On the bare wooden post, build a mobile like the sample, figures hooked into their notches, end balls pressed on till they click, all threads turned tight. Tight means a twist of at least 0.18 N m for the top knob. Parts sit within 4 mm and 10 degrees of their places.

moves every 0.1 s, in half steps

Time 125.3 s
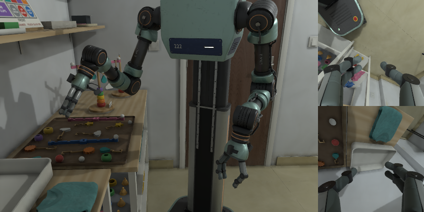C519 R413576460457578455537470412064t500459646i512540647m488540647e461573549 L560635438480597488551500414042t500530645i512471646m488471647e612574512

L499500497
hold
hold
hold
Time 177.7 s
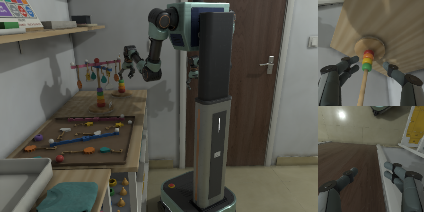C519 R570633753505599516401507487059t500461646i512537647m488538646e608576675 L436600704476588542424510436054t500536645i512465646m488465647e488575614

L543540390508464477500
L540540387505462474500
L536538385501464473500
L534538385497468473500
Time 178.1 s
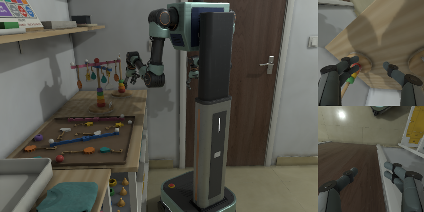C519 R570633753505599516401507487059t500461646i512537647m488538646e608576675 L445608680481590540447525419054t500536645i512465646m488465647e492578589

L530538385492472474500
L525538386489476477500
L522536383483480481500
L520534382478484484500
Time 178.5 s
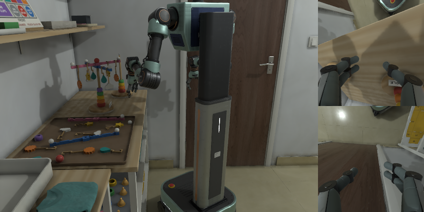C519 R570633753505599516401507487059t500461646i512537647m488538646e608576675 L451617655490595530467525409054t500536645i512465646m488465647e485570564

L520530382476488485500
L522526383474492489500
L523520385474494491500
L523514393474496491500
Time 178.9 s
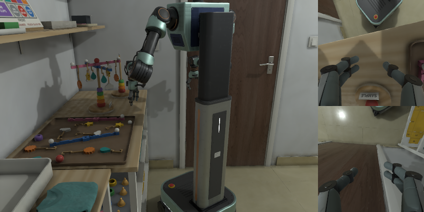C519 R570633753505599516401507487059t500461646i512537647m488538646e608576675 L456623630497599511476510404054t500536645i512465646m488465647e475556546

L518508419479498493500
L512504449486500497500
L507500475
hold
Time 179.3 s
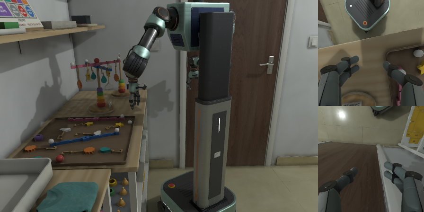C519 R570633753505599516401507487059t500461646i512537647m488538646e607576675 L458624618500600501477501403054t500536645i512465646m488465647e471549541

hold
hold
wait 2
L501500498
hold
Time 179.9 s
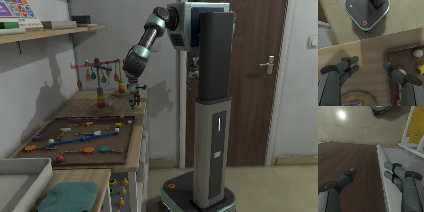C519 R570633753505599516401507487059t500461646i512537647m488538646e607576675 L458624618500600501476500403054t500536645i512465646m488465647e471549541

hold
hold
B499502505
B497506518
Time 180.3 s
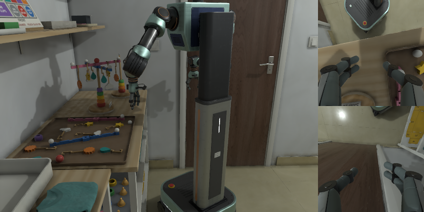C519 R569633753505599516401507486059t500461646i512537647m488538646e607576675 L458624616500600500477500403054t500536645i512465646m488465647e471549540

B494512536
B491517552
B490519559
B490519558
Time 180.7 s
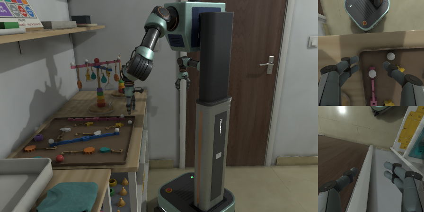C519 R543633745502599517404507471059t500461646i512537647m488538646e595576674 L454625593500600501493501400054t500536645i512465646m488465647e478548522

B492517551
B494512536
B497505517
hold
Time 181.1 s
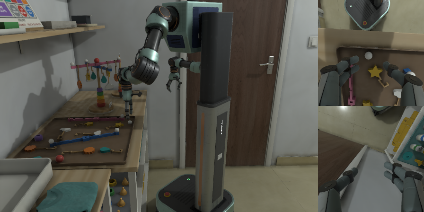C519 R528633738501599517407507463059t500461646i512537647m488538646e584576673 L454625579500600501502501400054t500536645i512465646m488465647e485549508

hold
hold
L501500498
hold
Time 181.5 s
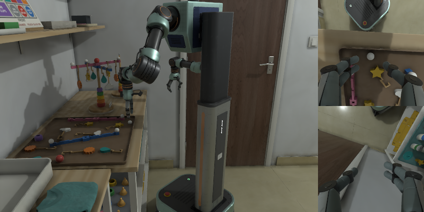C519 R529633739501599517407507463059t500461646i512537647m488538646e584576673 L454625580500600500501500400054t500536645i512465646m488465647e485549509

hold
hold
hold
L502494501t500497500i500503500m500503500
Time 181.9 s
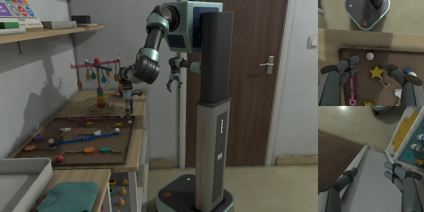C519 R529633739501599517407507463059t500461646i512537647m488538646e584576673 L454624580500600500501500400054t500536645i512465646m488465647e485549509

L503494499498500499500t500490500i500511500m500511500
L504498499t500497500i500503500m500503500
L506502500t500498500i500502500m500502500
R503498499 L504502499t500499500i500501500m500501500
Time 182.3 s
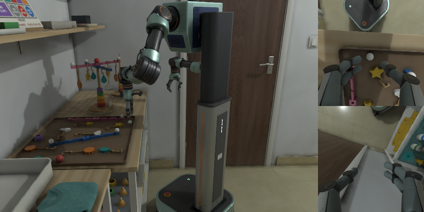C519 R528633739501599517407507463059t500461646i512537647m488538646e584576673 L455624580500600500501500400044t500531645i512470647m488470647e486550509

Lt500494499i500504499m500505499
Lt500497500i500503500m500504500
Lt500498500m500502500
Lt500495499i500504499m500504499
L502500501t500499500i500501500m500501500
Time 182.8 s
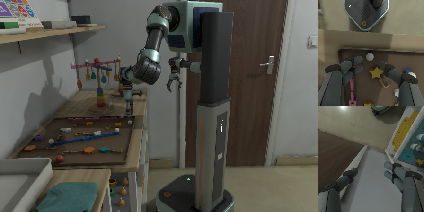C519 R528633739501599517407507463059t500461646i512537647m488538646e584576673 L455625580500600500501500400035t500526645i512473646m488474646e486550509

L502504501t500494499i500504499m500505499
L502508501t500499500i500501500m500501500
L502518501502500501500t500494498i500505499m500504499
L500528500t500503501i500500501m500498501
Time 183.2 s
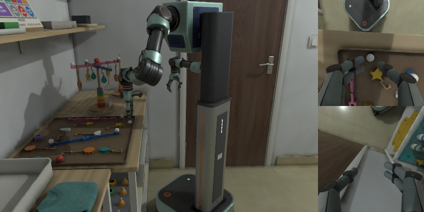C519 R529633739501599517407507463059t500461646i512537647m488538646e584576673 L455627581500600500501500400028t500522644i512476646m488477646e489552511

L500534500i500499501
L502532501
L503528499
L503522499
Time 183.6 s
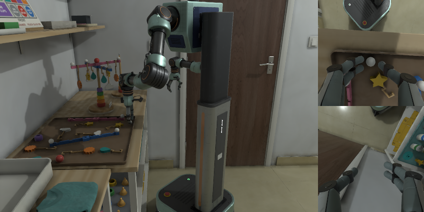C519 R529633739501599517407507463059t500461646i512537647m488538646e584576673 L454634581500600500501500400033t500525645i512476647m488476647e494557514

L503516499
L502510501
hold
hold
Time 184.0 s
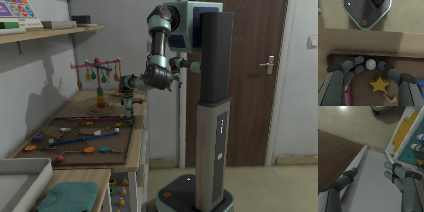C519 R529633739501599517407507463059t500461646i512537647m488538646e584576673 L454637581500600500501500400033t500526646i512476647m488476647e496558516

L501498498
hold
Lt500496500i500504500m500504500
Lt500490500i500510500m500505500
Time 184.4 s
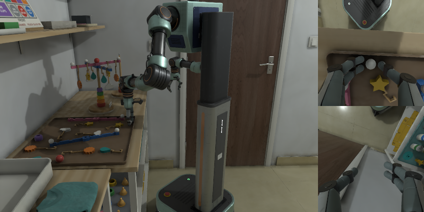C519 R528633739501599517407507463059t500461646i512537647m488538646e584576673 L454637581500600500501500400029t500524646i512477647m488477647e496558516

Lt500495500i500505500m500505500
Lt500495500i500505500m500505500
Lt500496500i500504500m500505500
Lt500498499i500502499m500502499
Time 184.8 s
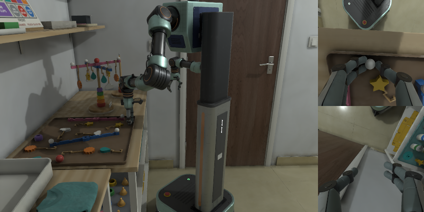C519 R529633739501599517407507463059t500461646i512537647m488538646e584576673 L454637581500600500501500400018t500518646i512483647m488483647e496558516

Lt500494497i500505498m500504498
Lt500489495i500509496m500507497
Lt500488495i500510496m500508497
L503494499
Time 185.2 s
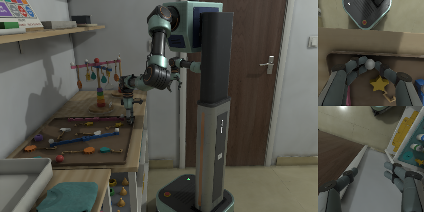C519 R529633739501599517407507463059t500461646i512537647m488538646e584576673 L454637581500600500501500400014t500516644i512484646m488485645e496558516

L503486499
L501472498i500510497m500506498
L498456499500498500500
L489442502499496502500t500494498i500507498m500502500
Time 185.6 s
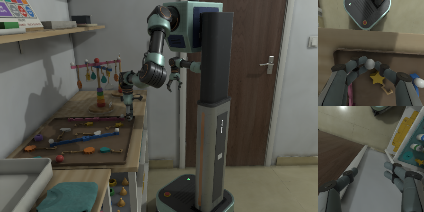C519 R529633739501599517407507463059t500461646i512537647m488538646e584576673 L454629581500600500502500400014t500516644i512484646m488485645e492555513

L477438505497492501500
L446448509494482504500
L413458512493470508500m500504499
L392466511491462507500
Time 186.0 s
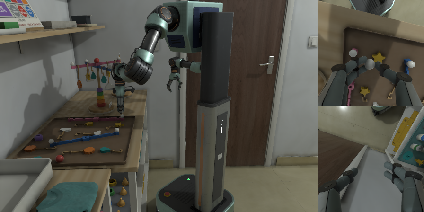C519 R529633739501599517407507463059t500461646i512537647m488538646e584576673 L440619583496600496519497402015t500516644i512484646m488485646e477550513

L384470506491456507500
L378468504494450506500
L381466501496448505500
L382460499497446503500
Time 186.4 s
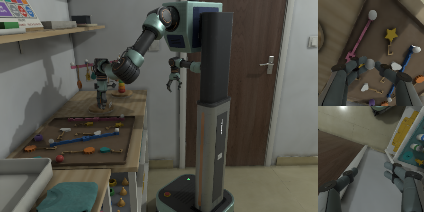C519 R528633739501599517407507463059t500461646i512537647m488538646e584576673 L413612583496599489554493416015t500516644i512484646m488485646e463551522

L379456500499442504500
L385454502503440503500t500493498i500508497
L384450504508436501500t500491497i500509496m500505498
L392448507512438502500t500490496i500510496m500506498
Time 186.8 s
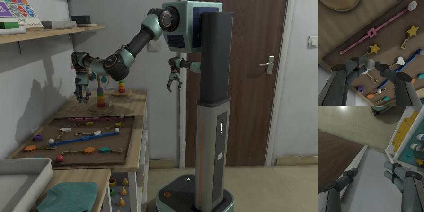C519 R528633739501599517407507463059t500461646i512537647m488538646e584576673 L388603584500600492585495448014t500516645i512484646m488485646e450550535

L401450510514440503500i500510496
L432462508511456504500t500489496i500511496m500506498
L460474505508472503500
L483486500503486503500
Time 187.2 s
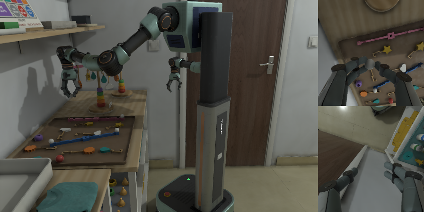C519 R528633739501599517407507463059t500461646i512537647m488538646e584576673 L374596585501600500597499475014t500515645i512484646m488485646e442546544

hold
hold
hold
L502498501
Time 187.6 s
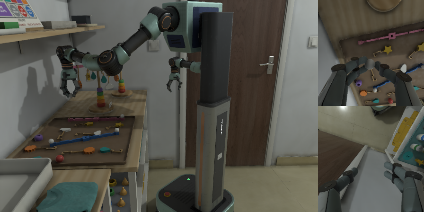C519 R529633739501599517407507463059t500461646i512537647m488538646e584576673 L374596585500600500597500475014t500515645i512484646m488485646e441546544

hold
R502508501e497508501 L502506501e499510502
R503522499e497524501 L504520499e500524500
R503538499e497538501 L504538499e499538502
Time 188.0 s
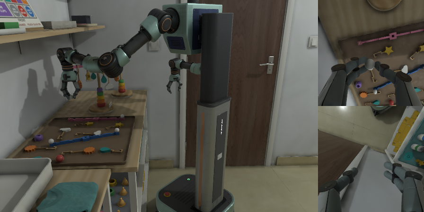C519 R529637739501599517407507463059t500461646i512537647m488538646e584578673 L374599585500600500597500475014t500515645i512484646m488485646e441549544

R503548499e498542499 L503548499e501544504
R502550501e497542501 L502548501e501546504
R502546501e497542501 L503544499e501544503
R502540501e497540501 L503538499e499542502
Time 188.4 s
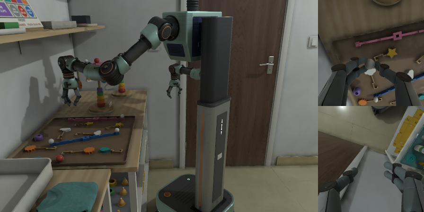C519 R528648739501599517407507463059t500461646i512537647m488538646e584588672 L374610585500600500597500475014t500515645i512484646m488485646e442558544

R503536499e497540501 L503536499e499540502
R503536499e497540501 L504534499e499540502
R503534499e499540502 L504532499e497540501
R502524501e499538502 L503522499e496534499
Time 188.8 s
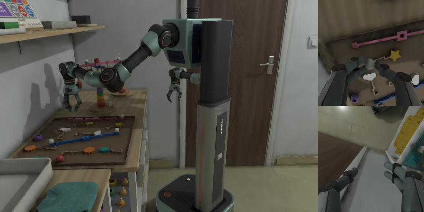C519 R529655739501599517407507463059t500461646i512537647m488538646e584596672 L374618585500600499597500475014t500515645i512484646m488485646e442567544

R502506501 L502506501502500501500
hold
L503496499
hold
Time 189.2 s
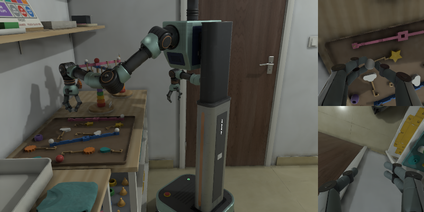C519 R529655739501599517407507463059t500461646i512537647m488538646e584599673 L374618585500600500597500475014t500515645i512484646m488485646e441569543

hold
L492500506502506501500
L481502512506512502500
L461506520507514505500
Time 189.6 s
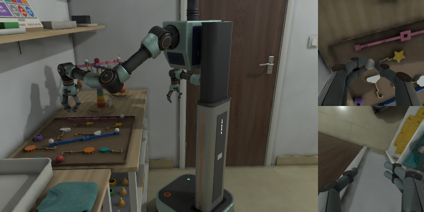C519 R529656739501599517407507463059t500461646i512537647m488538646e584599673 L370619587499600503595502470014t500515645i512484646m488485646e441569546

L448512528508512507500
L455522533501500503500
L471532534494488498500
L492534529492486497500
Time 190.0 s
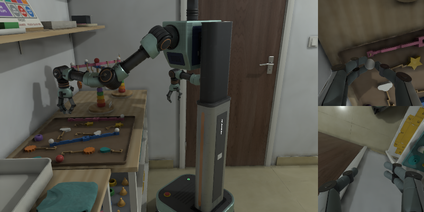C519 R528656739501599517407507463059t500461646i512537647m488538646e584599673 L362625594499600503596502472014t500515645i512484646m488485646e437569560

L503530520492488497500
L506520506
L504510499
hold
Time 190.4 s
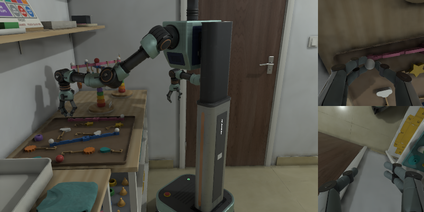C519 R529656739501599517407507463059t500461646i512537647m488538646e584599673 L362629595500600500597500476014t500515645i512484646m488485646e436569566

hold
hold
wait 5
L504496499
hold
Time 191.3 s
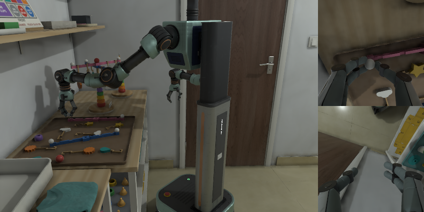C519 R529656739501599517407507463059t500461646i512537647m488538646e584599673 L362629596500600500597500476014t500515645i512484646m488485646e437569566

hold
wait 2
L503500499
L504502499498500499500
L504504499
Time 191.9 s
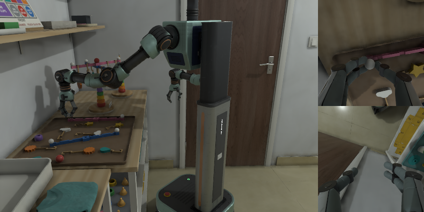C519 R529656739501599517407507463059t500461646i512537647m488538646e584599673 L363630595500600499597500476014t500515645i512484646m488485646e437569566

L504504501
L502502501
L503502499
L503502499
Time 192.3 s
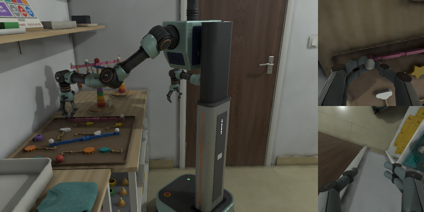C519 R529656739501599517407507463059t500461646i512537647m488538646e584599673 L363631596500600499597499476014t500515645i512484646m488485646e437569567

L503504499
L503504499
L503504499
L503504499
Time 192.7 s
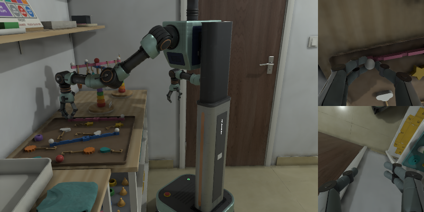C519 R529656739501599517407507463059t500461646i512537647m488538646e584599673 L363632595500600499597499476014t500516645i512484646m488485646e437570567

L502502501
hold
Lt500491496m500503499
Lt500493498i500509497m500502500
hold
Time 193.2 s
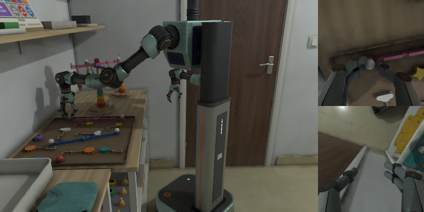C519 R529656739501599517407507463059t500461646i512537647m488538646e584599673 L363633596500600499597500476014t500516645i512484646m488485646e437570567

Lt500496499i500505499m500501500
Lt500499500i500501500
Lt500501500i500499500m500499500
Lt500502500i500497500m500497500
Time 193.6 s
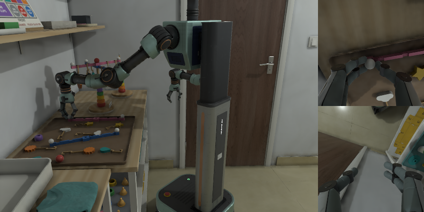C519 R529656739501599517407507463059t500461646i512537647m488538646e584599673 L363632596500600499597500476016t500517646i512483646m488485646e437570567

Lt500503500i500496500m500496500
L503498499t500505500i500495500m500494500
Lt500505500
Li500498500m500496500
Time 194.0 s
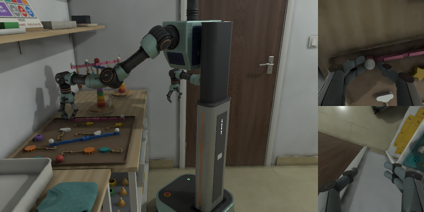C519 R528656739501599517407507463059t500461646i512537647m488538646e584599673 L363633596500600499597499476026t500522646i512478646m488479646e437570567

hold
Lt500501500
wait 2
L503492499
L503484499
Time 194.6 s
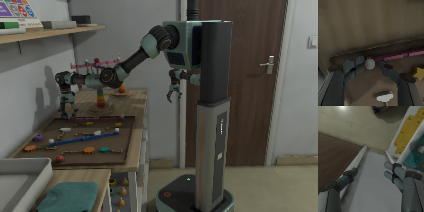C519 R529656739501599517407507463059t500461646i512537647m488538646e584599673 L363632596500600499597500476030t500524646i512477646m488477646e437570567

L502478501
L502474501
L500478500
L502488501
